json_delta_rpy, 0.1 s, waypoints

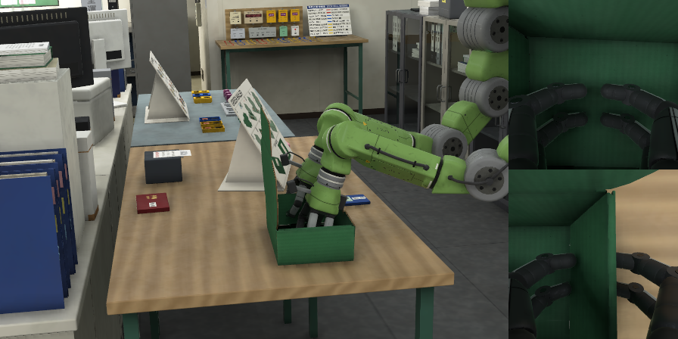R 588 -81 28, 43 1 -90, 2 -100 0, 33, tips 19 -25 131, 18 24 131, -18 25 131, -18 -33 131. L 576 67 8, 34 0 -94, 2 -100 1, 13, tips 19 15 131, 18 -14 130, -18 -13 130, -18 16 130. Base. Camera 790 1611 605, -6 -96 -26, -100 7 -4

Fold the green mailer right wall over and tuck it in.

{"right": {"position": {"x": 4.6, "y": -3.2, "z": -1.6}, "rotation": {"roll": 0.0, "pitch": -3.1, "yaw": -0.5}, "grip": 0.21, "thumb": {"thumb_x": 0.0, "thumb_y": 1.1, "thumb_z": -2.2}, "index": {"index_x": 0.0, "index_y": -4.8, "index_z": -2.7}, "middle": {"middle_x": 0.0, "middle_y": -5.1, "middle_z": -2.9}, "ring": {"ring_x": 0.0, "ring_y": 8.1, "ring_z": -2.0}}, "left": {"position": {"x": -2.2, "y": 2.0, "z": -14.5}, "rotation": {"roll": 0.3, "pitch": -0.3, "yaw": 0.0}, "grip": 0.11, "thumb": {"thumb_x": 0.0, "thumb_y": 0.1, "thumb_z": 0.0}, "index": {"index_x": 0.0, "index_y": -0.3, "index_z": 0.1}, "middle": {"middle_x": 0.0, "middle_y": -2.0, "middle_z": 3.0}, "ring": {"ring_x": 0.0, "ring_y": 1.0, "ring_z": 5.0}}}
